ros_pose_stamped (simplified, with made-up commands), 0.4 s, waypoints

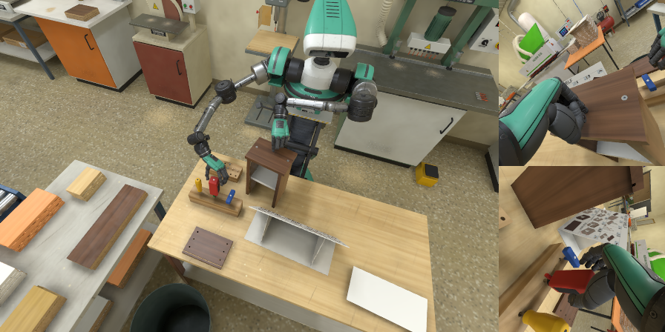R 615 -318 202, 45 3 -89, -9 100 -1, 62, tips 15 9 124, 21 85 126, 4 86 125, -12 86 121, -28 88 109. L 444 -91 335, 29 7 -95, -92 -23 -30, 0, tips 21 -44 80, 17 -50 125, 6 -44 75, -10 -40 66, -22 -39 60. Base. Camera 1208 30 1209, -58 -18 -80, -33 94 3
right_pose: {position: {x: 0.6150, y: -0.3178, z: 0.2024}, orientation: {x: -0.048, y: 0.971, z: 0.004, w: 0.233}}
right_gripper: {position: 0.0620}
right_thumb: {thumb_x: 0.0147, thumb_y: 0.0087, thumb_z: 0.1244}
right_index: {index_x: 0.0208, index_y: 0.0854, index_z: 0.1256}
right_middle: {middle_x: 0.0041, middle_y: 0.0858, middle_z: 0.1251}
right_ring: {ring_x: -0.0121, ring_y: 0.0857, ring_z: 0.1212}
right_little: {little_x: -0.0276, little_y: 0.0882, little_z: 0.1092}
left_pose: {position: {x: 0.4441, y: -0.0915, z: 0.3348}, orientation: {x: -0.780, y: 0.607, z: -0.094, w: 0.120}}
left_gripper: {position: 0.0000}
left_thumb: {thumb_x: 0.0212, thumb_y: -0.0443, thumb_z: 0.0803}
left_index: {index_x: 0.0167, index_y: -0.0505, index_z: 0.1252}
left_middle: {middle_x: 0.0060, middle_y: -0.0436, middle_z: 0.0748}
left_ring: {ring_x: -0.0100, ring_y: -0.0404, ring_z: 0.0664}
left_little: {little_x: -0.0222, little_y: -0.0388, little_z: 0.0598}
base: {forward: 0.0000, left: 0.0000, turn_left: 0.000}

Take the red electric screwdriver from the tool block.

right_pose: {position: {x: 0.6329, y: -0.3170, z: 0.1684}, orientation: {x: -0.049, y: 0.971, z: 0.003, w: 0.235}}
right_gripper: {position: 0.0621}
right_thumb: {thumb_x: 0.0147, thumb_y: 0.0084, thumb_z: 0.1244}
right_index: {index_x: 0.0208, index_y: 0.0852, index_z: 0.1256}
right_middle: {middle_x: 0.0041, middle_y: 0.0853, middle_z: 0.1250}
right_ring: {ring_x: -0.0121, ring_y: 0.0855, ring_z: 0.1212}
right_little: {little_x: -0.0276, little_y: 0.0884, little_z: 0.1094}
left_pose: {position: {x: 0.4450, y: -0.0909, z: 0.3320}, orientation: {x: -0.780, y: 0.607, z: -0.091, w: 0.119}}
left_thumb: {thumb_x: 0.0220, thumb_y: -0.0448, thumb_z: 0.0800}
left_index: {index_x: 0.0159, index_y: -0.0553, index_z: 0.1260}
left_middle: {middle_x: 0.0060, middle_y: -0.0436, middle_z: 0.0747}
left_ring: {ring_x: -0.0099, ring_y: -0.0406, ring_z: 0.0664}
left_little: {little_x: -0.0221, little_y: -0.0389, little_z: 0.0597}
base: {forward: 0.0000, left: 0.0002, turn_left: 0.000}
